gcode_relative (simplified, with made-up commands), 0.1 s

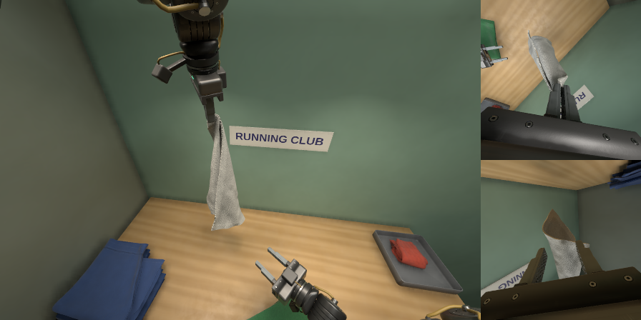R 436 -84 1056, 74 67 -7, -67 73 -12, 51. L 579 77 1496, 30 1 -95, 88 38 28, 4. Base. Head 0 34. Camera 139 -1 1660, 82 0 -57, 0 -100 0

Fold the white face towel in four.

T1 G91 G1 X-0.3 Y4.4 Z-2.8 A1.9 B0.5 C-1.8 S50.9
T2 G91 G1 X-0.9 Y-1.6 Z1.1 A-0.5 B-0.2 C1.4 S5.2
